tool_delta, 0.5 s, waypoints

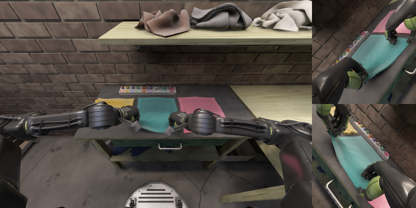R 91 462 288, -2 100 4, -33 -4 94, 34, tips 15 23 124, 21 71 126, 4 71 125, -13 72 122, -27 73 109. L -104 431 295, 2 100 7, -35 7 -93, 0, tips 15 -51 120, 22 -55 125, 4 -56 125, -13 -51 121, -28 -53 109. Base. Head 0 45. Camera 1279, 0 71 71, 100 0 0

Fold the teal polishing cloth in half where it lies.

R500500503500500500477t502517496i499489498m500494498r500492500l500492500 L500500500t503485492i499513494m501508497r500500500l500500500 B500500500 E499500
